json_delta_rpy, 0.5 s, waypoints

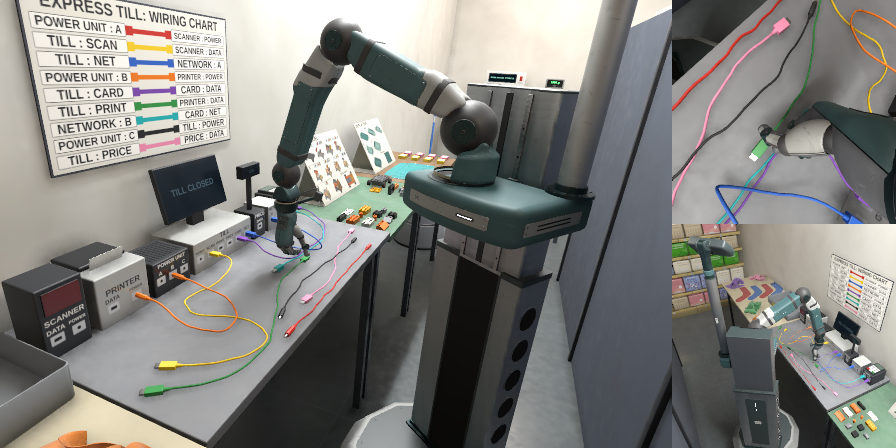R 254 -389 834, -52 -31 -80, 68 41 -60, 0, tips 54 53 114, 21 46 120, 5 37 70. Base. Camera 757 590 1343, -51 -78 -36, -85 53 5

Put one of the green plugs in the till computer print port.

{"arm": {"position": {"x": -8.2, "y": -7.1, "z": -27.5}, "rotation": {"roll": 0.0, "pitch": 0.0, "yaw": -2.2}, "thumb": {"thumb_x": 0.0, "thumb_y": 0.1, "thumb_z": 0.0}, "index": {"index_x": 0.0, "index_y": -0.1, "index_z": 0.0}, "middle": {"middle_x": -0.2, "middle_y": 0.0, "middle_z": -0.1}}, "base": {"forward": 0.2, "left": 0.0, "turn_left": 0.0}}
